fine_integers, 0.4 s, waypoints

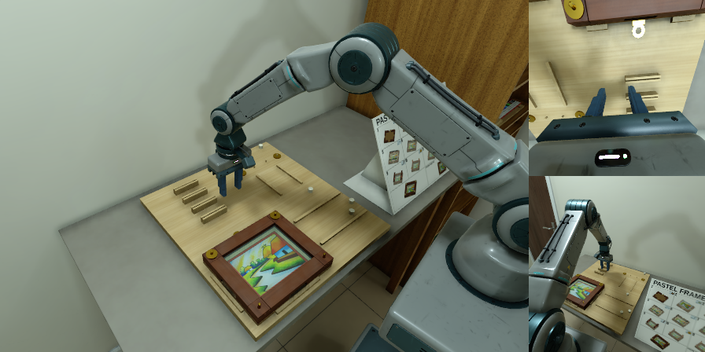R 670 118 95, 1 0 -100, 13 99 1, 41. Base. Camera 140 612 731, 49 -60 -63, -75 -66 4
66995,11791,9505,2039,31280,73,4063,0,0,0

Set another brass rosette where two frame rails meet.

75190,-970,7057,2035,31302,-61,4063,13,0,2
